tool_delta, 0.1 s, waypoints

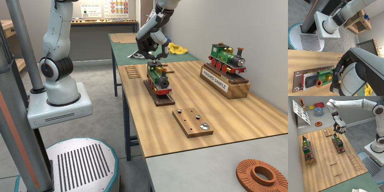R 56 240 760, 33 93 18, -83 19 52, 2, tips 24 49 155, 26 82 157, 9 62 98, -14 58 87, -31 57 79. Base. Camera 1260, 0 48 88, 100 -1 0

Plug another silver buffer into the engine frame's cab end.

R476527505495515479498t500503499i500497499m500500500r500500501l501499500 B500500500
